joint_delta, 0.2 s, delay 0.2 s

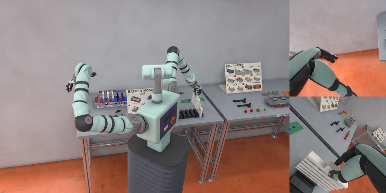R joints 148 71 103 122 22 -6 -147, -31 -642 203, 0 0 -100, -71 -71 0, 3, tips 13 28 104, 14 50 106, 6 38 53. L joints 110 92 -56 107 140 -120 85, 400 299 527, 1 0 -100, -100 0 -1, 81, tips 13 10 103, 18 -89 104, 3 -90 105. Torso joints 316. Base. Camera -598 1159 1287, 44 -73 -52, -84 -54 4

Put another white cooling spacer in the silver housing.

R527438450505459574482498t501515495i501485495m500500500 B500500500
